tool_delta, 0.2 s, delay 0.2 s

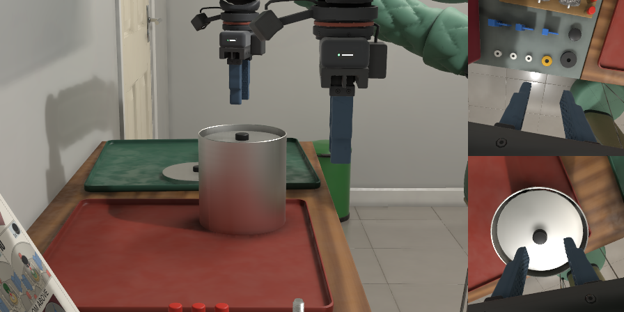R 10 235 1429, 0 100 0, 26 0 96, 45. L 115 193 827, 0 100 0, 9 0 100, 38. Base. Camera 479, 0 24 97, 100 0 0

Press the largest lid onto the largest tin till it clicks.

R542567520500500500500 L501501500500500500500 B500500500
